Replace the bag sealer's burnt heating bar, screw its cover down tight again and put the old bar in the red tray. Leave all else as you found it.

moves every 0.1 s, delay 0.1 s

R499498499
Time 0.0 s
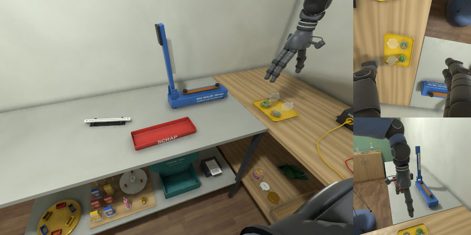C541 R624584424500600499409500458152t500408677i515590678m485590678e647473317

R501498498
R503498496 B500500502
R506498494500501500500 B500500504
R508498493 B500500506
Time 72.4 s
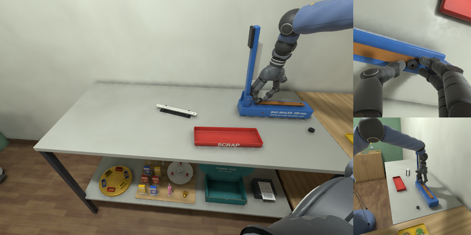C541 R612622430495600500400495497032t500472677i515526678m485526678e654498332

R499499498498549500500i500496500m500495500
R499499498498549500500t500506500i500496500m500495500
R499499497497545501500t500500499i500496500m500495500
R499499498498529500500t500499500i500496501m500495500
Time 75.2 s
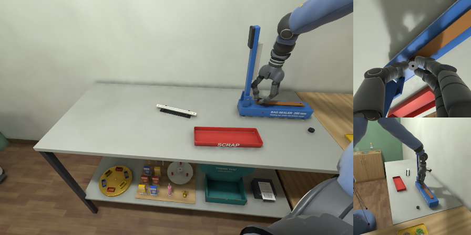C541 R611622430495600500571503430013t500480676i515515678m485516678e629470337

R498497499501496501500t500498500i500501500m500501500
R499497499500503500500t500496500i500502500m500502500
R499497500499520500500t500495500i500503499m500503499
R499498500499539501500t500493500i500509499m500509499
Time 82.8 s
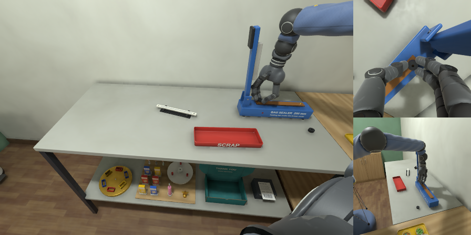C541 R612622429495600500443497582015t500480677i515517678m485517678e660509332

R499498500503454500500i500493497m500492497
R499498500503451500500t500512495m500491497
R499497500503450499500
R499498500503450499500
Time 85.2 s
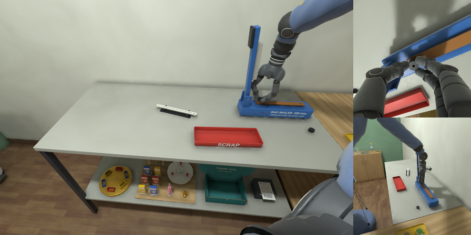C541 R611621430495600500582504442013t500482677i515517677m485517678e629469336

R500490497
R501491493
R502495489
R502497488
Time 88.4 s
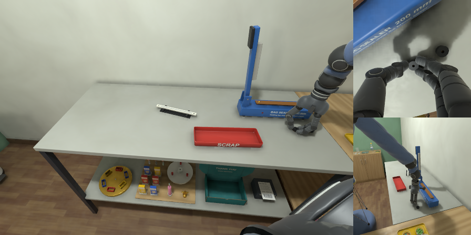C540 R647641394495600500579504439014t500481677i515517678m485518678e652475313

Rt500496500i500505500m500504500
Rt500488499i500514500m500513499
Ri500510500m500511499
Rt500493500m500507500
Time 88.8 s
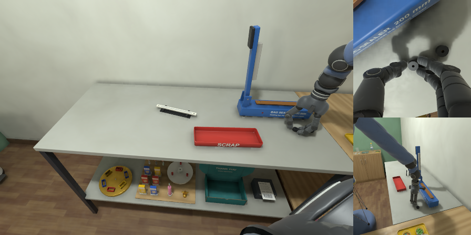C541 R647641394495600500579504439026t500475677i515523678m485523678e652475313

hold
R499494499
R499485499
R499474502
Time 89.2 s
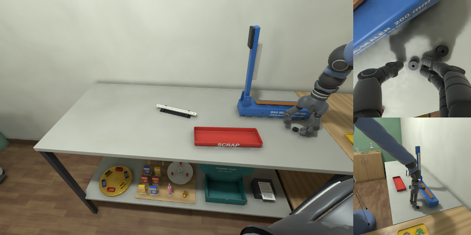C541 R647641394495600500579504439040t500468677i515530678m485531678e652475313

R498465505500500499500
R497460509500500497500
R497459511500500497500
R497464510499500498500
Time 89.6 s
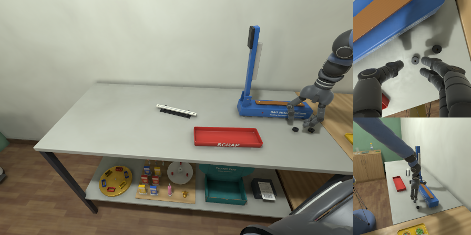C540 R646628397497600501579503439040t500468677i515530678m485530678e647467310

R498474507500500498500
R499485503
R499493500
hold
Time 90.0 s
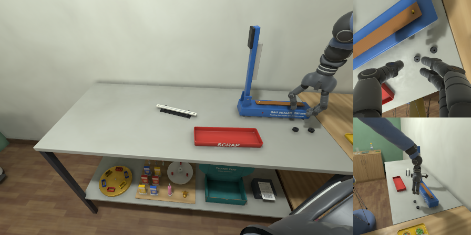C540 R646616400500600500579500439040t500468677i515530678m485530678e642461309

hold
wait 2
R500498499t500497501i500503501m500503501
Rt500483505i500517505m500517504
Rt500466505i500539505m500536504
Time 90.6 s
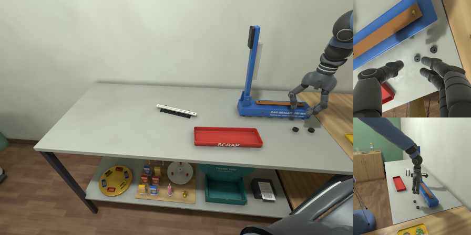C540 R646616400500600500579500439040t500468677i515531678m485531678e642461309

Rt500451501i500546501m500551500
Rt500459496i500543495m500540497
Rm500527495
Rt500486495
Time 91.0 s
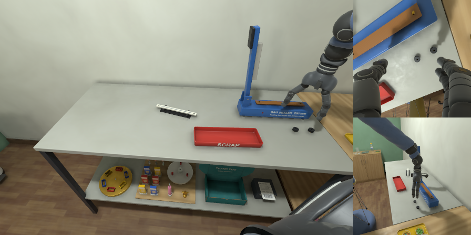C540 R646616400500600500579500439122t500427682i515571683m485573683e642461309

hold
hold
R499498499500501500500t500508500i500492500m500492500
R499498500500502500500t500513500i500488500m500488499
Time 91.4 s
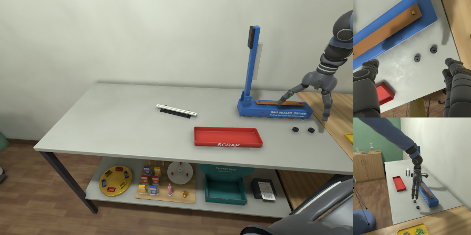C540 R646616400500600500579500439152t500407676i515590678m485590679e642461309

R499499502500503500500t500512500i500488500m500490499
R499499503500504500500t500509499i500489499m500490499
R499499503500505500500t500507500i500489500m500489500
R499499503500505500500t500507500i500489500m500488500
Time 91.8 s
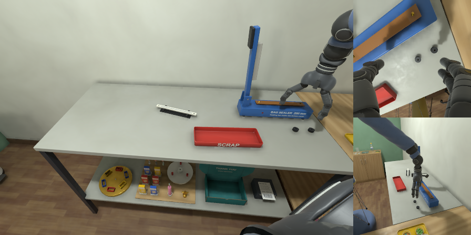C540 R646616402500600500576500435132t500421677i515575678m485577678e642462309

R498499504500506500500t500506500i500488500m500488500
R498498505500507500500t500507500i500488500m500488500
R498499505500507500500t500507500i500488500m500488500
R498499506500507500500t500508500i500488500m500488500
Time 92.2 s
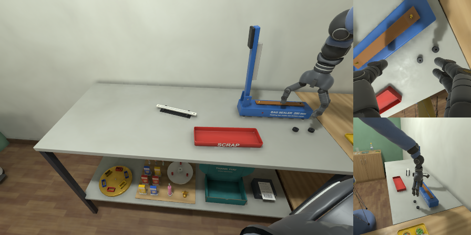C540 R645616404500600500570500428109t500430677i515561678m485562678e643463311

R498499507500508500500t500509500i500488499m500488500
R498499507501509500500t500509500i500488493m500488494
R498500508501510500500t500510500i500488488m500488489
R498500508500511500500t500510500i500487484m500487483
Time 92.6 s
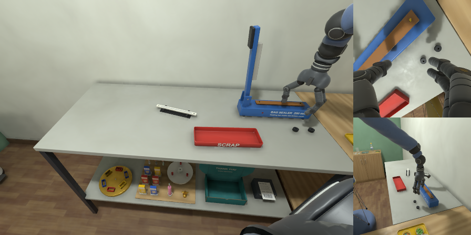C541 R645617407500600500561500421084t500440677i515546676m485547677e644466313

R498500508500511500500t500510499i500490488m500489487
R498499509500511500500t500511492i500497494m500496493
R497499509500510500500t500512487i500498498m500497498
R497499509500510500500t500512484
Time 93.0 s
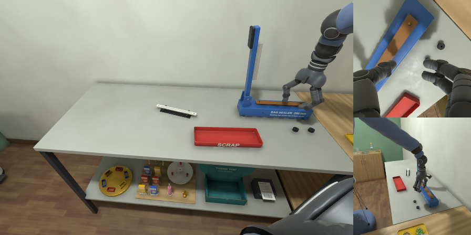C541 R644618411500600500547500412057t500453675i515532661m485533660e645469315

R498500508500511499500t500509492i500498499
R498499509501511500500t500502503i500497499m500497499
R498499509501511500500t500498503i500499500m500500499
R498499509500511500500t500501496m500501500
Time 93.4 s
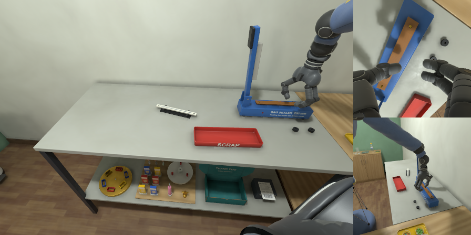C541 R643618416500600500532500405044t500465662i515531660m485531660e646472318

R497500508500510500500t500503494m500501500
R497500507500510500500t500502497i500499500m500498500
R498499507500510500500t500501498i500501500m500500501
R499499507501509500500t500501499
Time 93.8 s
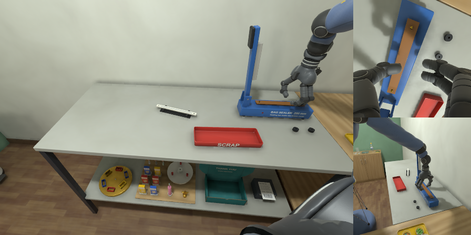C541 R643619419500600500519500402042t500466660i515531660m485531660e647475321

R498499507501508500500m500501500
R498499505500507500500
R498499504500506500500
R498499505500506500500
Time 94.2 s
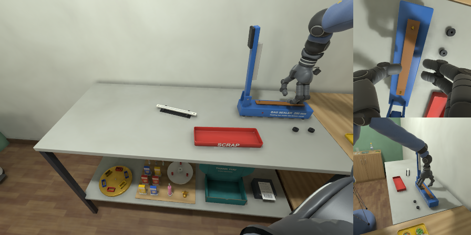C541 R642619423500600500504500400042t500467659i515532660m485531660e647478323

R499499504500505500500
R499499503500505500500
R499498502500504499500
R499498502501503499500
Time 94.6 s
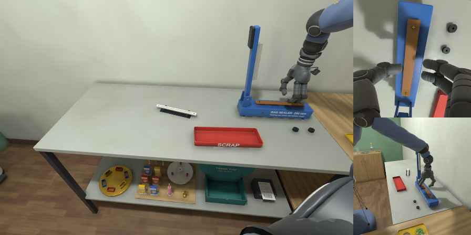C541 R642619425499600500496500400042t500467659i515532660m485531660e647480325

R499498501501503500500
R499498500
R499498500500501500500
hold
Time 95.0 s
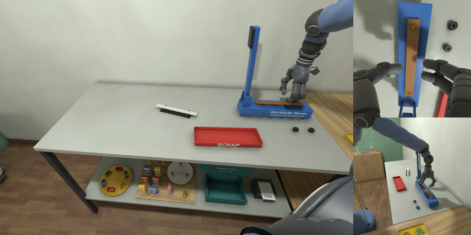C541 R642619426500600500492500400042t500467659i515532660m485531660e647480326

hold
hold
R498505497
R497512496
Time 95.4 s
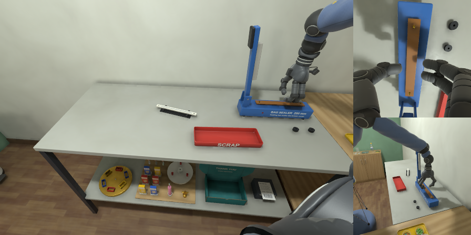C541 R641619427500600500491500400042t500467659i515532660m485531660e647480326

R497516496
R498516497
R498513498500501500500
R499509498t500505500i500496500m500496500
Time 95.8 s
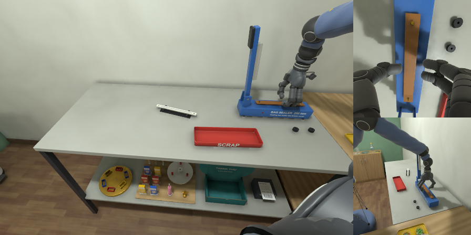C541 R641626426500600500491500400042t500467659i515532660m485531660e649484327

R499504498t500506500i500495500m500495500
R499501499
R499500499t500498500i500495500m500495500
Rt500497500i500495500m500495500
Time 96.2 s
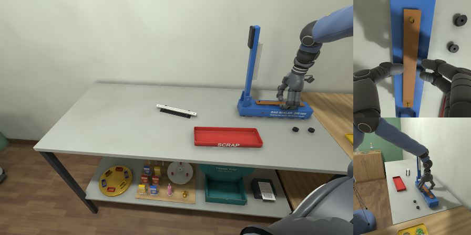C541 R640629425500600500491500400034t500471659i515528660m485528660e649486328

Ri500495500m500495500
R500499499i500495500m500495500
Ri500495500m500495500
Ri500495500m500495500
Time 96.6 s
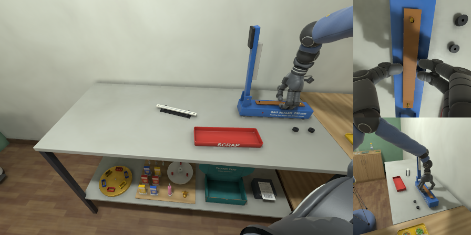C541 R640630426500600500491500400030t500469659i515522660m485522660e649486329

Ri500495500m500495500
Ri500495500m500495500
Ri500495500m500499500
Rt500505499i500500499
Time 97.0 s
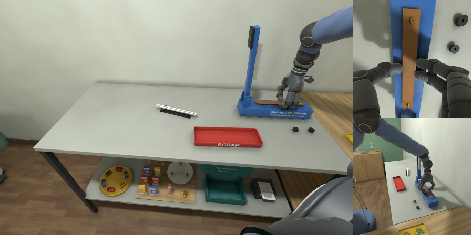C541 R640630426500600500491500400025t500468659i515516660m485516660e649486329

R499499499t500508499i500499499m500498499
hold
Ri500496499m500496499
Rm500495498
Ri500495498
R499498498t500505498
R499494498
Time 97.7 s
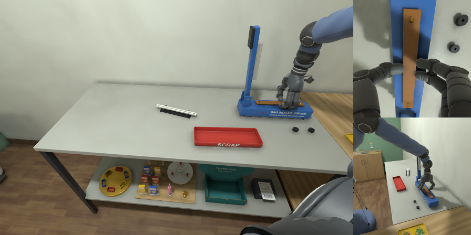C541 R640630426500600500491500400023t500471659i515517661m485517660e650486329

R500489498
R500487499
R499485499
R499482498t500506497
